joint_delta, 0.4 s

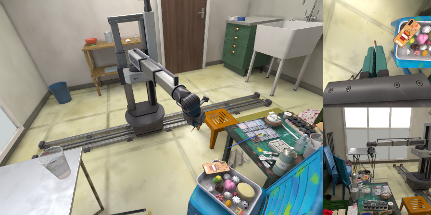R joints -8 232 223 20 -101 62, 852 179 251, -24 31 -92, 79 61 0, 3. Torso joints 390. Base. Camera 1428 -129 797, -81 18 -56, 27 96 -8

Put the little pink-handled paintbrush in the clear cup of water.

R500500500500500500497 B500481500
